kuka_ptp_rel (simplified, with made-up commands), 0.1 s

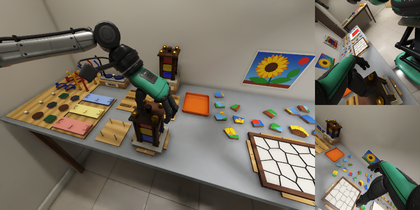R joints 126 80 -64 109 -87 105 -151, 408 -364 418, 1 0 -100, 100 -1 1, 96, tips 15 -12 123, 21 106 124, 4 106 125, -13 107 122, -28 104 102. L joints 115 53 -97 114 126 -63 -46, 408 65 188, 0 0 -100, 17 98 0, 60, tips 15 -9 124, 24 -84 125, 6 -84 125, -10 -41 66, -21 -40 59. Torso joints 207. Base. Head 9 33. Camera 162 13 461, 72 13 -68, 15 -99 -3

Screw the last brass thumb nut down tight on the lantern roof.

R: PTP_REL {A1 0.02, A2 -0.04, A3 0.01, A4 0.02, A5 0.00, A6 0.03, A7 0.05}
L: PTP_REL {A1 0.85, A2 1.02, A3 0.60, A4 0.48, A5 0.03, A6 -0.45, A7 1.62}
L: SET_little({little_x -0.4, little_y 1.1, little_z 0.8})
